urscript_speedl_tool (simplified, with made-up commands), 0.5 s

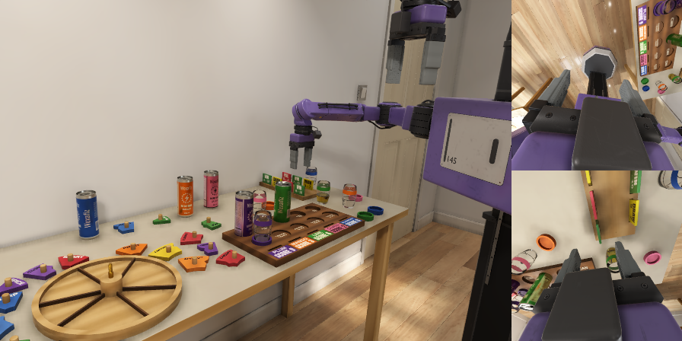R 187 326 1400, 0 100 -1, 76 1 65, 66. L 295 -10 725, 0 100 0, -24 0 97, 94. Base. Camera 466, 1 25 97, 100 -4 0

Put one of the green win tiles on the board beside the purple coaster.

right: speedl(in_tool([0.001, 0.004, 0.045, 0.00, 0.00, 0.00]), a=5)
right: rq_move(75)
left: speedl(in_tool([0.000, 0.000, 0.000, 0.00, 0.00, 0.00]), a=5)
left: rq_move(0)
set_base([0.000, 0.000, 0.000])
